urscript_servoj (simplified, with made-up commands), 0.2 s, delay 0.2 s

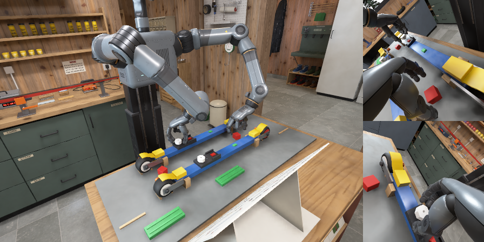R joints 99 24 -126 89 -48 72 24, 358 -50 92, 0 1 -100, -84 -54 0, 44, tips 17 16 124, 26 77 124, 6 77 125, -13 40 67. L joints 77 74 -125 89 -21 48 52, 443 266 64, 0 0 -100, 28 96 0, 73, tips 17 -2 124, 28 -91 125, 6 -92 125, -13 -40 66. Torso joints 788. Base. Camera 1001 -462 576, -74 50 -45, 59 81 -6
right: servoj([1.7332, 0.4266, -2.1910, 1.5454, -0.8456, 1.2605, 0.4142])
right: rq_move(138)
right: set_thumb([0.017, 0.016, 0.124])
right: set_index([0.026, 0.077, 0.124])
right: set_middle([0.006, 0.077, 0.125])
right: set_ring([-0.013, 0.040, 0.067])
left: servoj([1.3497, 1.2965, -2.1866, 1.5593, -0.3747, 0.8316, 0.9105])
left: rq_move(61)
left: set_thumb([0.017, -0.002, 0.124])
left: set_index([0.028, -0.091, 0.125])
left: set_middle([0.006, -0.092, 0.125])
left: set_ring([-0.013, -0.040, 0.066])
set_torso([0.788])
set_base([0.000, 0.000, 0.0000])

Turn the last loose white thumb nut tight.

right: servoj([1.8573, 0.2743, -2.1858, 1.6373, -1.1480, 1.2984, 0.0770])
right: rq_move(137)
right: set_middle([0.006, 0.077, 0.124])
left: servoj([1.3539, 1.2974, -2.1875, 1.5615, -0.3765, 0.8328, 0.9150])
left: rq_move(60)
left: set_index([0.027, -0.092, 0.124])
left: set_middle([0.006, -0.092, 0.124])
left: set_ring([-0.013, -0.040, 0.067])
set_torso([0.787])
set_base([0.000, 0.000, 0.0001])
